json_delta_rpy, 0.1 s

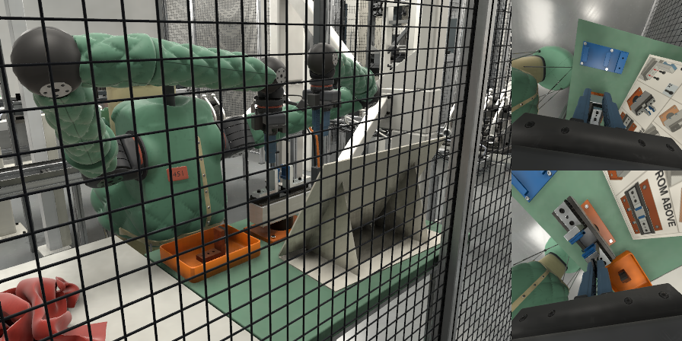R 491 39 1034, 0 0 -100, 91 -40 0, 4. L 458 276 1065, 0 0 -100, 100 0 0, 22. Camera 1281 -689 1310, -73 63 -28, 66 75 -2

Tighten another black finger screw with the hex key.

{"right": {"position": {"x": 1.6, "y": -1.7, "z": -0.2}, "rotation": {"roll": 0.2, "pitch": -0.1, "yaw": -11.6}, "grip": 0.00}, "left": {"position": {"x": 0.0, "y": -0.1, "z": 0.0}}}
